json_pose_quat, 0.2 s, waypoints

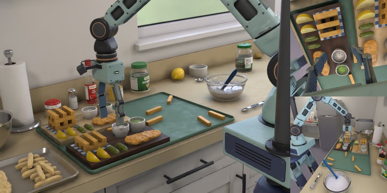R 449 319 90, 0 1 -100, 99 13 0, 83. Base. Camera -625 803 541, 82 -47 -32, -51 -86 -6
{"arm": {"position": [0.449, 0.319, 0.090], "rotation": [0.002, -0.658, -0.753, -0.005], "gripper": 0.083}, "base": [0.000, 0.000, 0.000]}

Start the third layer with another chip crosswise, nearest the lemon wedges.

{"arm": {"position": [0.461, 0.268, 0.090], "rotation": [-0.001, -0.648, -0.761, -0.003], "gripper": 0.043}}
